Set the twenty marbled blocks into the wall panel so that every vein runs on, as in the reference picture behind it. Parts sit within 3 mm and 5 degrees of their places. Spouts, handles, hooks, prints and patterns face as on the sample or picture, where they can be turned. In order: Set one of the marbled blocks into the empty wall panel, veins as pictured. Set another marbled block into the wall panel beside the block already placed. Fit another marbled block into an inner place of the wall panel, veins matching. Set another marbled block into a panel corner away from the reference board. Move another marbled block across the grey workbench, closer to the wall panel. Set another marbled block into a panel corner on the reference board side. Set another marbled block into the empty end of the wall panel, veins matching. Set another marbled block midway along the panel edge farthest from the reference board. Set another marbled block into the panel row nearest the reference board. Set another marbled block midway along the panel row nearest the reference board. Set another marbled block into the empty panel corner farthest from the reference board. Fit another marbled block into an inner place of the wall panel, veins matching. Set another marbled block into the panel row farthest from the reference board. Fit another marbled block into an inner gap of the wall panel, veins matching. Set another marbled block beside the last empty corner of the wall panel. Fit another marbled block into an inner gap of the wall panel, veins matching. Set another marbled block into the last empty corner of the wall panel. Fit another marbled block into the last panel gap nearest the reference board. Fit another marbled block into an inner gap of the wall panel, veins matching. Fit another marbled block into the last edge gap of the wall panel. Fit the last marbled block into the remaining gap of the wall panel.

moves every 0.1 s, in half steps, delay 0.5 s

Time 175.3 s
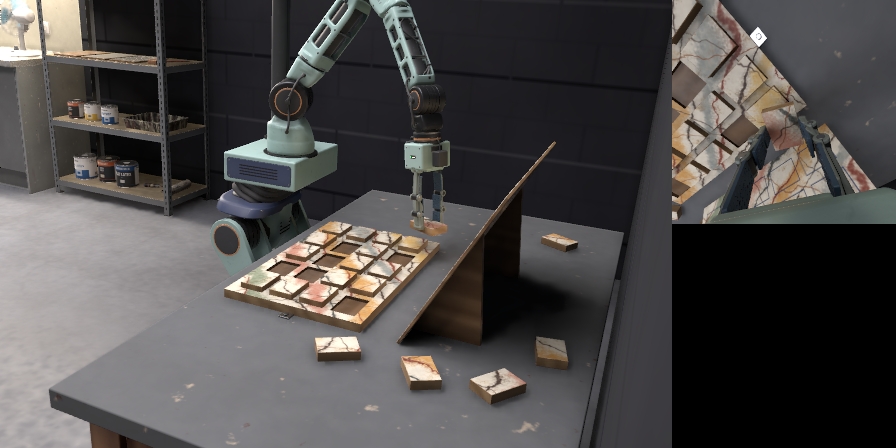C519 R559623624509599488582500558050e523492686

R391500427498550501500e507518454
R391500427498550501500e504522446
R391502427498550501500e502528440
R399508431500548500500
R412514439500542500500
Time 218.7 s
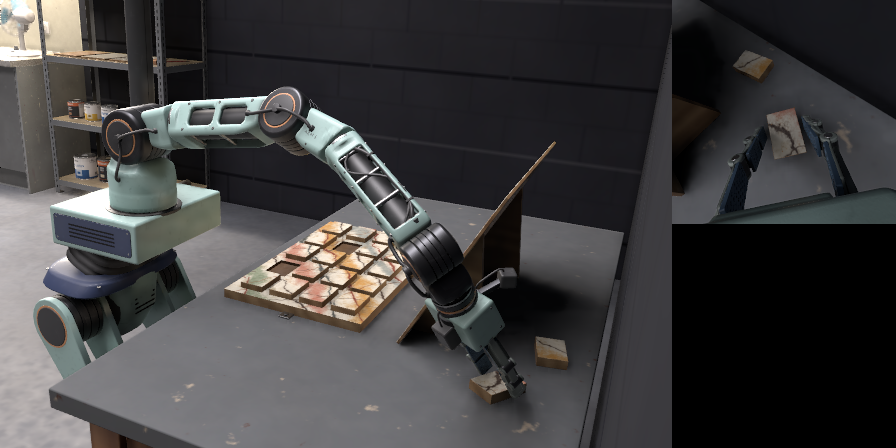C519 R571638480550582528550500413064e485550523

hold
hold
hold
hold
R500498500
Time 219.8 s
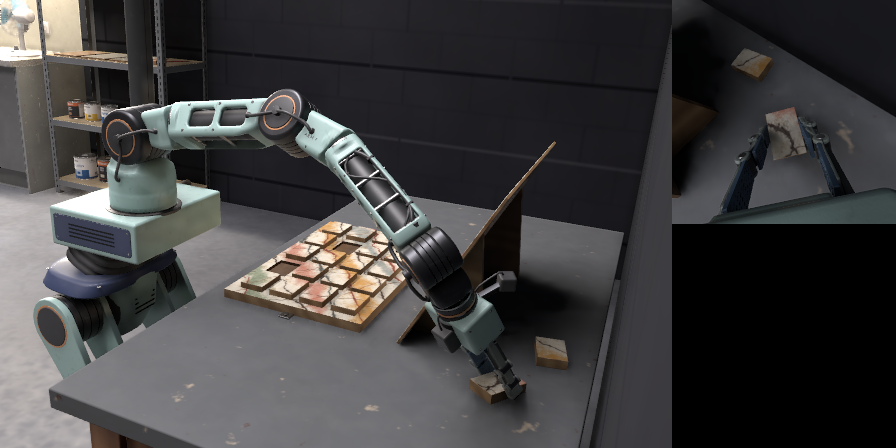C519 R572639480550582528550500413050e485550523

R438474503e490442520
R418484505
R409498504
R410512506
R429526504
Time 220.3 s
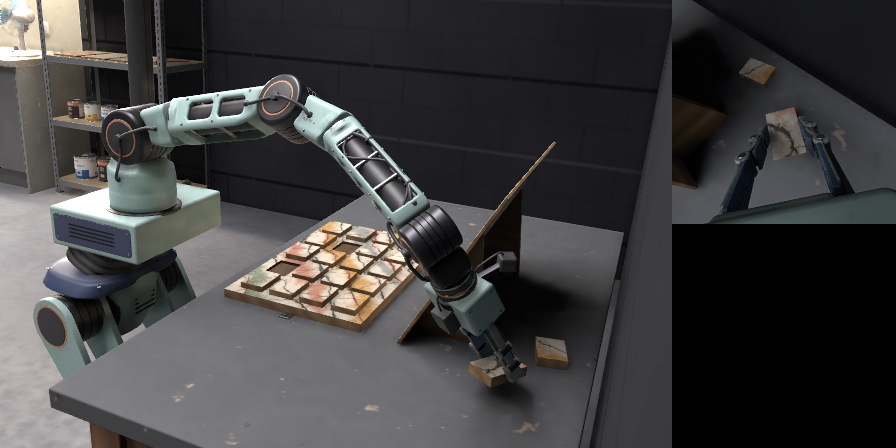C519 R570631480550582528549500413050e484543525

R452534502
R476536500
R493534500
R500522500
R500510500e507508503
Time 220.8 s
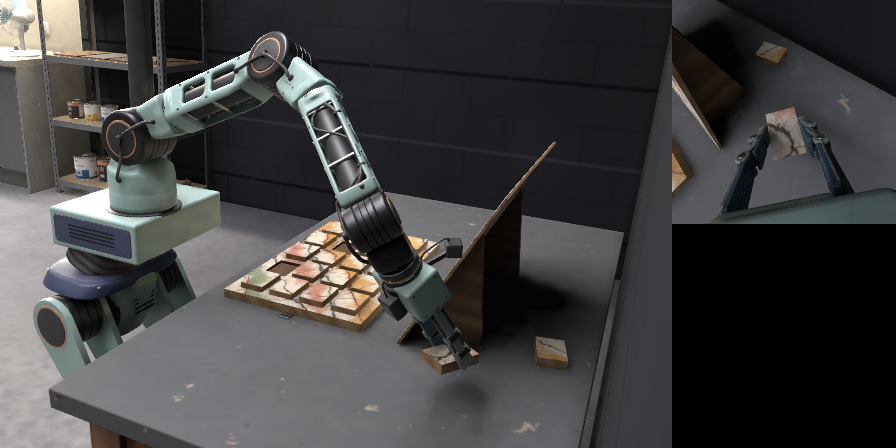C519 R549628481551582528549499413050e479527529

hold
R500502500
hold
hold
hold
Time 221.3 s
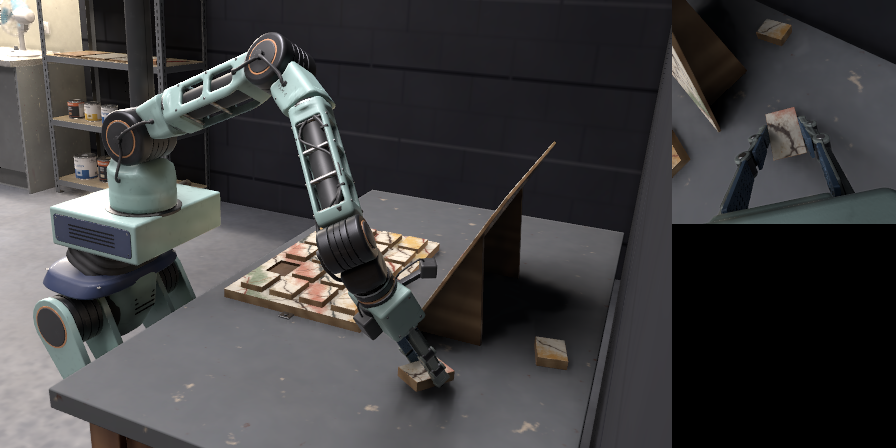C519 R543636482550582529550500413050e479528527

R500502500
R500508500
R500512500
R500510500
R500508500
R500508500
hold
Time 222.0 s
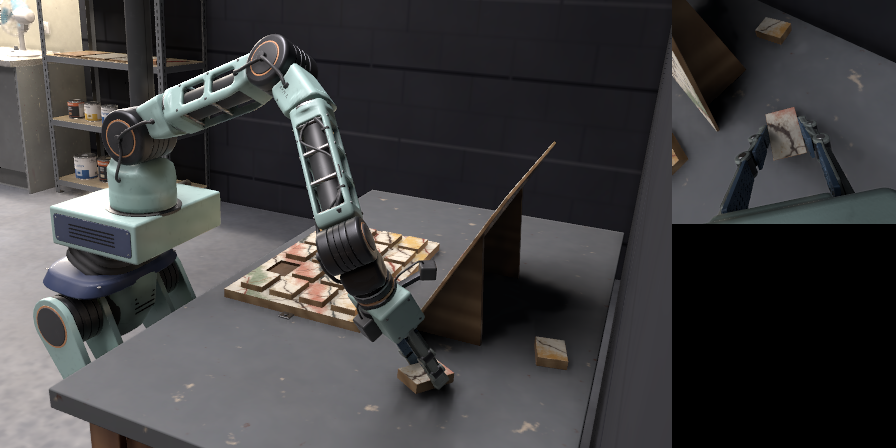C519 R543637482550582528550500413050e479529527

R500504500
hold
hold
R500504500500500500515
R500502500
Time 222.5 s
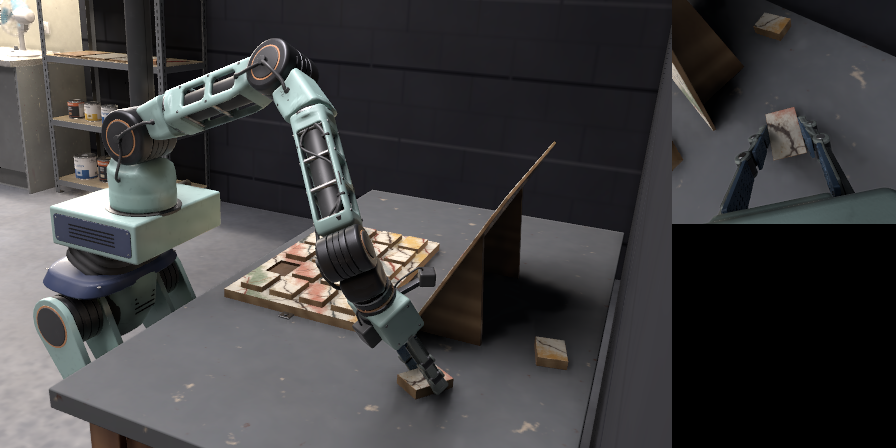C519 R543639482550582528550500413050e480531526

R500496500
R500488500
R500472500
R500458500
R500456500498500504500
R500468500495500511500
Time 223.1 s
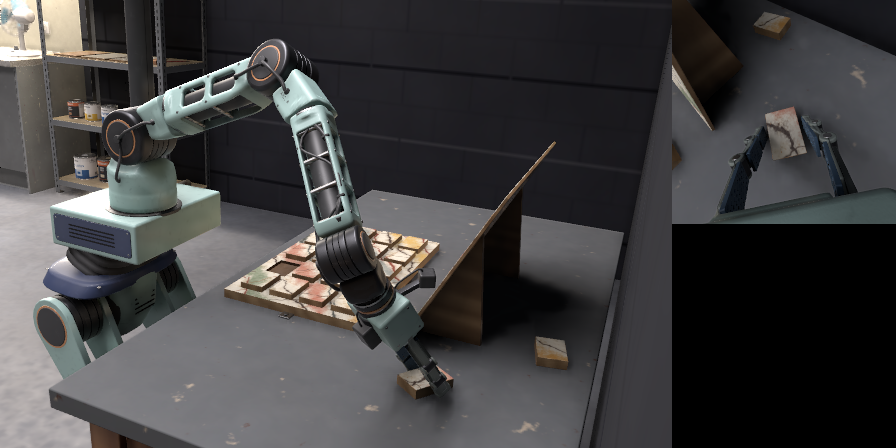C519 R543640481550582528549500413065e480531526

R503478500488500521503
R503488500482500533500
R504496502476500542500
R503504500474500546500e545540566
R503508500475500543500
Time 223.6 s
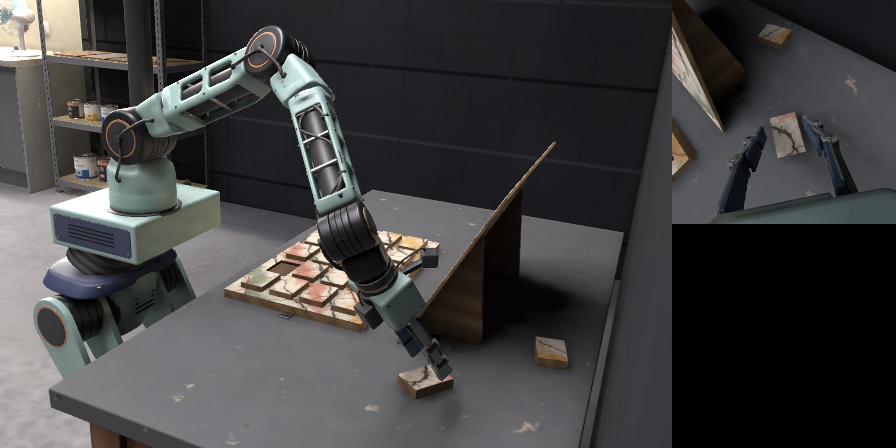C519 R542632481549583528550500413065e478526528

R503512500478500538500
R502512499484500526500
R500510500491500514500
R500506500
hold
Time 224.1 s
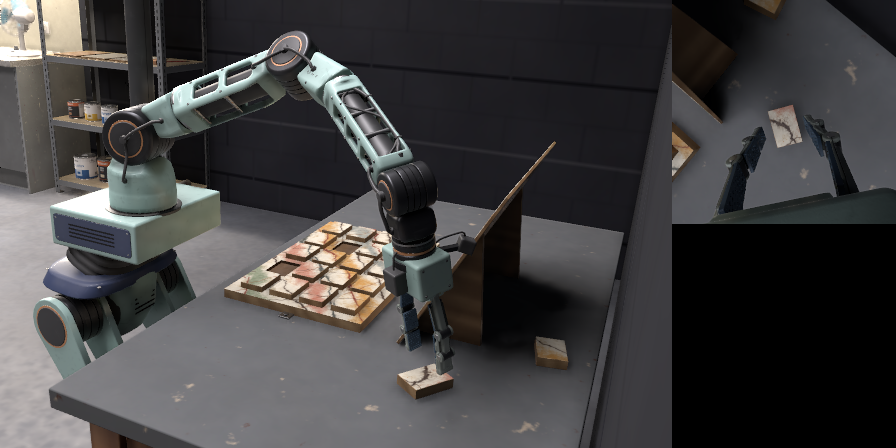C519 R543629482521597512549500413068e486529542

R500502500
hold
hold
hold
R500508500
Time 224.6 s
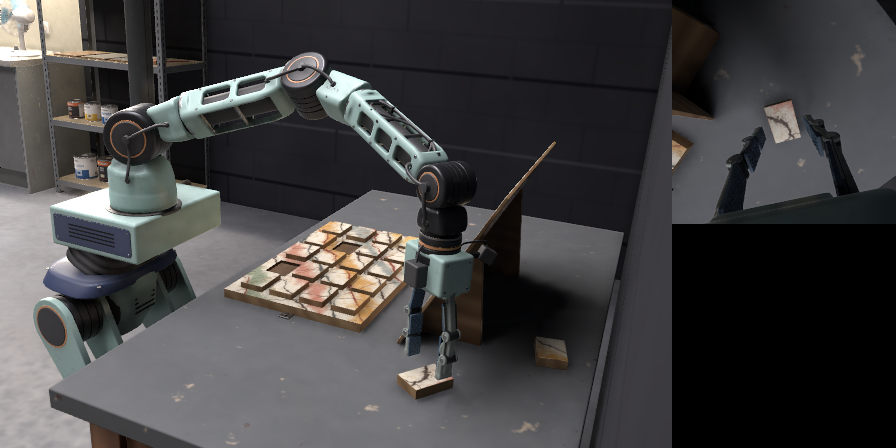C519 R543632482500600500549500413068e491538548

R500518503
R500528503
R500530503
R500524500
R500516500
R500508500
R500502500500498500477
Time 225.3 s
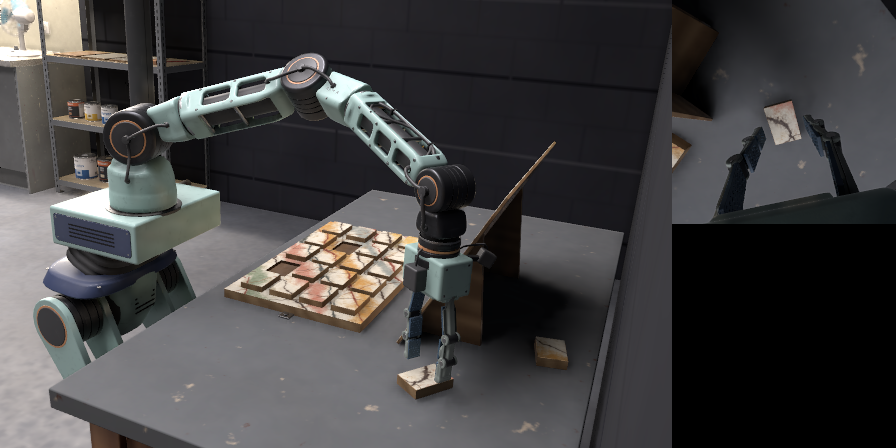C519 R543633482500600500549500413068e491539548

R500500500
hold
hold
hold
hold
